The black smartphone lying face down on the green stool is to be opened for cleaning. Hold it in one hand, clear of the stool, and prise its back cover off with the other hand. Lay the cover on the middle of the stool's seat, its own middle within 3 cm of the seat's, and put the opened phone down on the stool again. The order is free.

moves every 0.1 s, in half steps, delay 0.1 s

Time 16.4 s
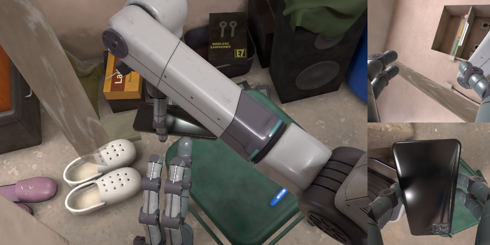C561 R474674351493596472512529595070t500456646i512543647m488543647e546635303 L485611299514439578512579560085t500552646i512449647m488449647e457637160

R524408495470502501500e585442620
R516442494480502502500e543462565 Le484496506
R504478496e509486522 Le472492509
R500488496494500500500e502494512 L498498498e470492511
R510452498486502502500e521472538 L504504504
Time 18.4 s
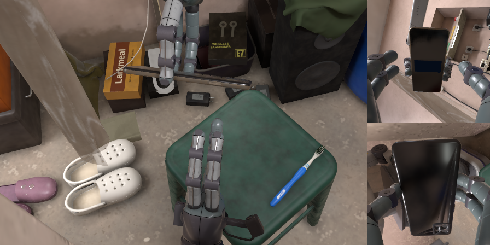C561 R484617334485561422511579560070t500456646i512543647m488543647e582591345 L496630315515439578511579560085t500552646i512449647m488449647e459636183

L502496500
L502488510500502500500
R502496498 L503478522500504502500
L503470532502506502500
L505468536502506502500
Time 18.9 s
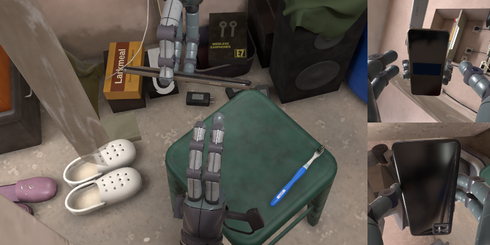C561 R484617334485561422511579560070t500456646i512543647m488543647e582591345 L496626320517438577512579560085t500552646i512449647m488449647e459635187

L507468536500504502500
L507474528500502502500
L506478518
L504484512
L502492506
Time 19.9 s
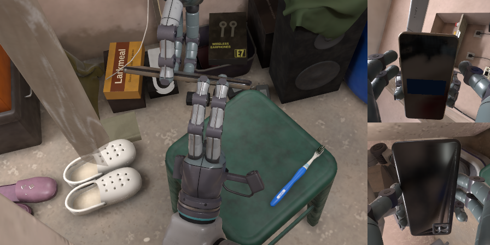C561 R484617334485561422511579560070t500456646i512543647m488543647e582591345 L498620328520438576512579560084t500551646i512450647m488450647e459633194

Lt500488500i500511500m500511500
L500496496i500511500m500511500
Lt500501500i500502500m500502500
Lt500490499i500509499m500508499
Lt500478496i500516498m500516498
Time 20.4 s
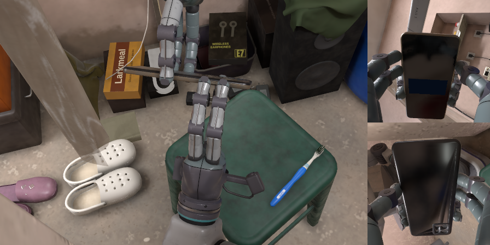C561 R484617334485561422511579560070t500456646i512543647m488543647e582591345 L498620328520438576512579560072t500546646i512456647m488456647e459633193

Lt500474495i500519497m500519497
Lt500471494i500523497m500523497
L500496498m500523496
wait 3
Rt500519497i500485498m500485498
Rt500507500i500494500m500494500
Rt500499500i500501500m500501500
Rt500499500m500501500
Rt500498500i500501500m500501500
Rt500498500i500501500m500502500
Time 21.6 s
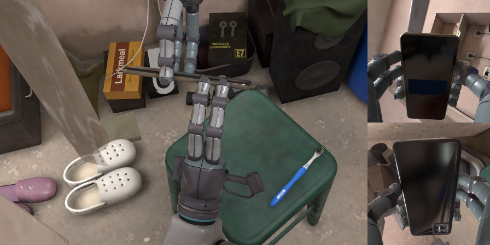C561 R484617334485561422512579560075t500454646i512546647m488545647e582591345 L498620328520438576512579560070t500544646i512457647m488457647e459633193

Rt500497500i500503500m500503500
hold
hold
R502500498496500500500
R502500498490500500500
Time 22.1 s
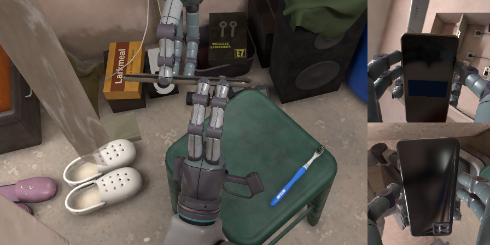C561 R484618334485559421512581558080t500451646i512548647m488548647e582591345 L498620328520438576513579560070t500544645i512457647m488457646e459633193

R502500498490498500500
hold
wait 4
R502496496
hold
hold
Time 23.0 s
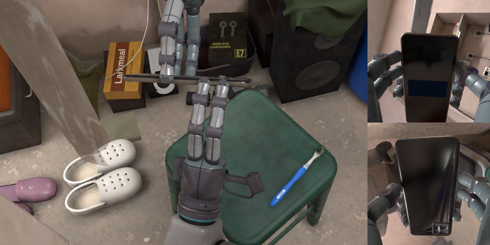C561 R484618334486556419511583555080t500451646i512548647m488548647e582592344 L498620328520438576513579560070t500544645i512457647m488457646e459633193

hold
R500500498498500498500
R498502498496500496500
R498500496
hold
hold
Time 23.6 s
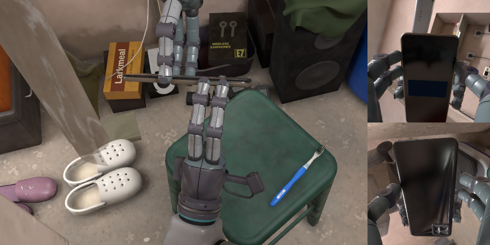C561 R484618334487555418513583554080t500451646i512548647m488548647e580593344 L498620328520438576513579560070t500544645i512457647m488457646e459633193

hold
Rt500506500i500495500m500495500
hold
Rt500500499i500495500m500495500
Rt500498500i500495500m500499500
Rt500504500i500497500m500497500
Rt500512500i500494500m500492500
Rt500517499i500491499m500489499
Rt500515499i500490499
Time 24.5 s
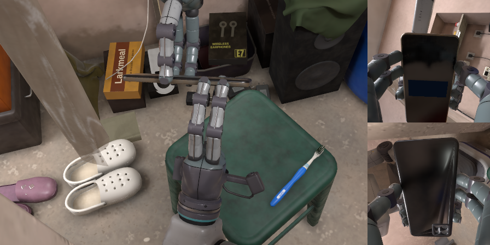C561 R484618334487555418513583554071t500455646i512543647m488543647e581593344 L498620328520438576513579560070t500544645i512457647m488457646e459633193

Rt500516498i500488499m500487499
hold
Ri500488499m500487499
R500496498500500500500i500488499
hold
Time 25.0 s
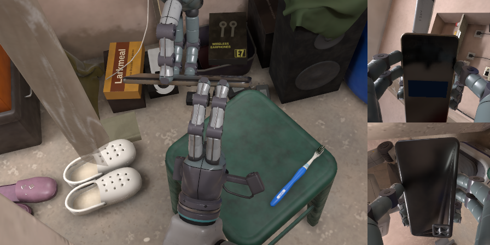C561 R484618334487554417513584553069t500456645i512542647m488542647e580593344 L498620328520438576513578561070t500544645i512457647m488457646e459633194

hold
hold
Rt500507500i500494500m500494500
Rt500499500i500500501m500500501
Ri500501500m500501500
Rt500499500i500501500m500501500
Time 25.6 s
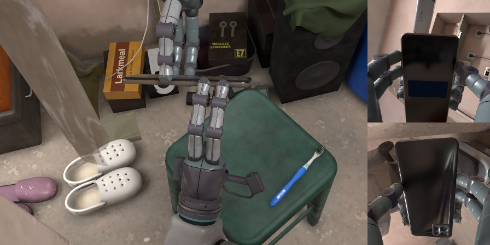C561 R484618334487554417513584553073t500454645i512544647m488544647e580593344 L498620328520438576513578561070t500544645i512457647m488457646e459633194

Rt500499500i500502499m500501499
Rt500498500i500502500m500502500
Rt500495500i500505500m500505500
Ri500504500
hold
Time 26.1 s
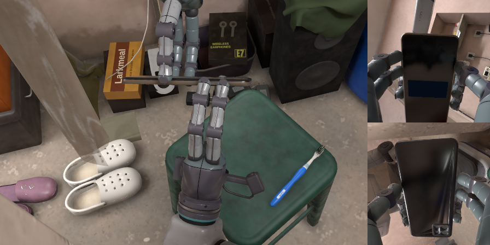C561 R484618334487555417513584553080t500451645i512548647m488548647e580593344 L498620328520438576513579560070t500544645i512457647m488457646e459633193

Rt500499500
R502496498504500500500e500488506
R502494500512498498500e506466516
R502492500514498498500
R502494498e500484508
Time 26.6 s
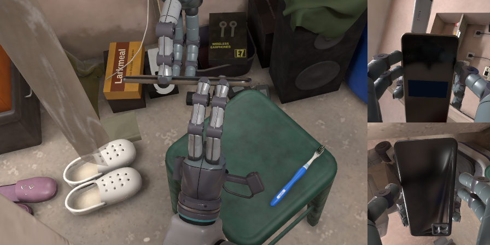C561 R484618335488559420513580558083t500449645i512549647m488549647e581588347 L498620328520438576513579560070t500544645i512457647m488457646e459633193

hold
hold
R500500494492498498500t500502500i500498500m500498500
R498502492488498498500t500504500
R498500494492498500500t500511500i500492500m500493500
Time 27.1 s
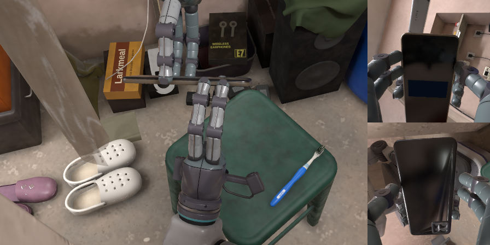C561 R484618334489557418513582555080t500451645i512548647m488548647e580589347 L498620328520438576513579560070t500544645i512457647m488457646e459633193

Rt500502500i500499500m500499500
Rt500507500i500494500m500495500
R502498496t500497500i500503500m500502500
Rt500496500
hold
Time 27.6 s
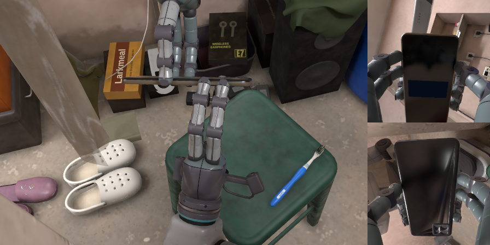C561 R484618334490556418513583555078t500451646i512547647m488547647e580589347 L498620328520438576513579560070t500544645i512457647m488457646e459633193

Rt500500499i500496500m500496500
Rt500501500
hold
Ri500500499m500500499
Rt500506500i500497499m500497499
Rt500512500i500493500m500493500
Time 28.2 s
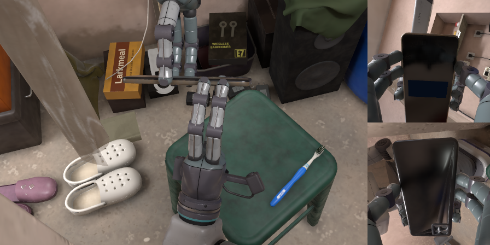C561 R484619334490556418513583555074t500452645i512544646m488544646e580589347 L498620328520438576513579560070t500544645i512457647m488457646e459633193

Rt500515499i500490500m500490500
Ri500490500
Rt500515499i500488499m500488499
hold
hold
hold
Rt500517498i500486499m500486499
Rt500518498
hold
Rm500486498
hold
hold
Rt500522497i500483498m500483498
Ri500482498
Rt500523497m500482498
hold
hold
Rt500526495i500480497m500480497
Rt500527495i500479497m500479497
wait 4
Rt500531494i500475496m500475496
Rt500532493
Ri500474495m500474495
hold
hold
Rt500517498i500487499m500487499
Rt500501500i500500501m500500501
Rt500499500i500501500m500501500
Rt500499500i500501500m500501500
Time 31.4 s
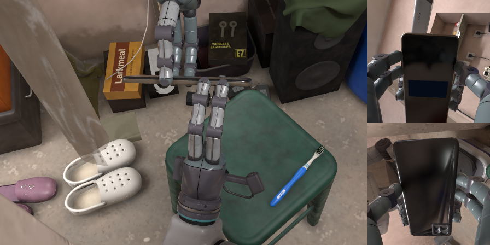C561 R484618334490556418513583555073t500454645i512544647m488544647e580589347 L498620328520438576513579560070t500544645i512457647m488457646e459633193

Rt500499500i500502500m500502500
Rt500498500i500502500m500502500
Rt500498500i500502500m500502500
Rt500498500
R502496498t500499500i500502500m500502500
R502496500498502500500t500501500
Rt500501500
R502496498500500500500
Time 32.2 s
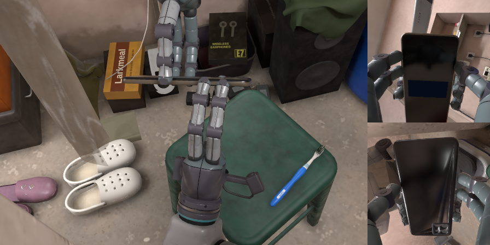C561 R484618334489555417513583554079t500451645i512547647m488547647e580589347 L498620328520438576513579560070t500544645i512457647m488457646e459633193

hold
hold
R500498496
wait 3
Rt500505500i500496500m500496500
hold
Rt500499500i500496500m500496500
Rt500499500i500495500m500496500
Rt500502500i500498500m500499500
Rt500509500i500496500m500497500
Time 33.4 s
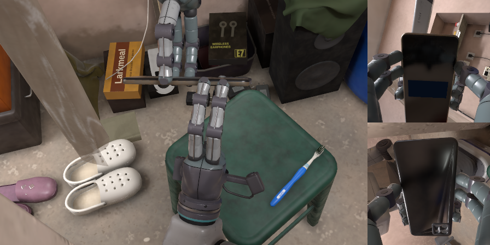C561 R484619334489555417513583554074t500452645i512543647m488543647e580589347 L498620328520438576513579560070t500544645i512457647m488457646e459633193

Rt500514499i500493499m500493499
Rt500513499i500492499m500492499
Rt500514499i500489499m500490499
Rt500514499m500490499
hold
Rm500490499
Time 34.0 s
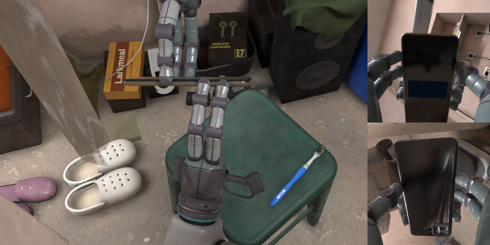C561 R484618334489555417513583553069t500456645i512542647m488542647e580589347 L498620328520438576513578561070t500544645i512457647m488457646e459633194

Li500522496m500522498
hold
hold
Rt500517498i500487498m500487498
Ri500486498
Rt500519498i500485498m500486499
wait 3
Rm500485498
Ri500485498
hold
hold
Rt500527495i500479497m500479497
Rt500530494i500476496m500477496
Rt500531493m500476496
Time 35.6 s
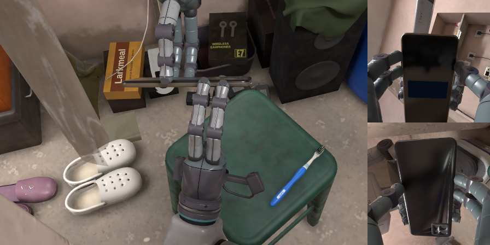C561 R484619334489555417513584553059t500463645i512538647m488539647e580590347 L498619327519438576512578561070t500544645i512457647m488457646e459633194

Rt500526493i500477495m500477495
Rt500519496i500482497m500482497
Rt500513498i500487498m500487498
Rt500509499i500490499m500490499
Rt500506499i500492499m500492499
Rt500504500i500494500m500493500
Rt500503500i500495500m500495500
Rt500497501i500501500m500501500
Rt500490501i500508500m500508500
Rt500487500i500510499m500510499
Rt500485500i500509500
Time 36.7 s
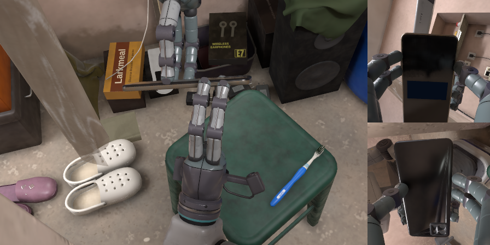C561 R484619334490555417513583554065t500461646i512543647m488543647e580590347 L498620327520438576512578561070t500543645i512456647m488456647e459633193

Rt500484500
Rt500483499i500502500m500502500
Rt500483499 Li500522496m500529495
Rt500483498 Li500520497m500532495
Rt500483498
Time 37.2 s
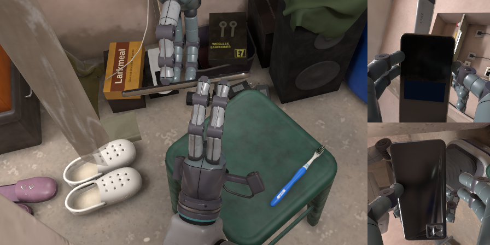C561 R484619334490555417512583554078t500454645i512549647m488550647e580590347 L498619327520438576512578561066t500540645i512460646m488453647e459633193

Rt500482498
Rt500482498
Rt500482498
Rt500481498
Rt500481498
R500494494t500480498
R500496496
R500498496t500480498
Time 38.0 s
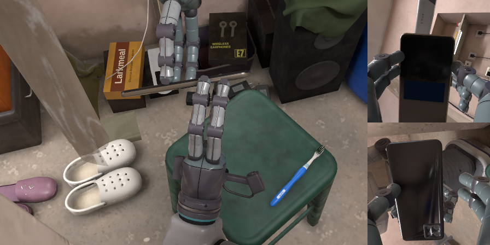C561 R484620335490556417512583554082t500450646i512549647m488550647e580590347 L498619327520438576512578561066t500539645i512459646m488453647e459633193

R500500498t500481497
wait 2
R500492494t500485497
hold
Rt500486497
Rt500501500
hold
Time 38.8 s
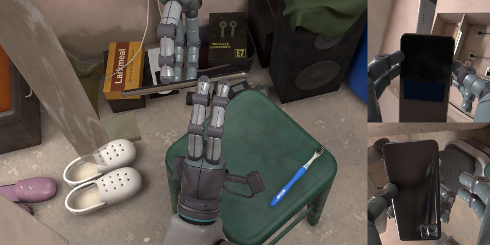C561 R484620335490555417512583554085t500447645i512549647m488550647e580590347 L498619327520438576512578561066t500540645i512459646m488453647e459633193

hold
hold
hold
R502496496t500497500
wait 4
R498496496500496498500t500498500
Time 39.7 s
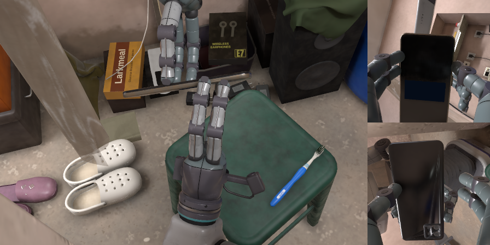C561 R484620335490555417512583554080t500453646i512549647m488550647e580590347 L498620327520438576513579561066t500540645i512459646m488453647e459633193

R496496496498490498500
R496496496498490498500
R496496496500490498500e478500507
hold
hold
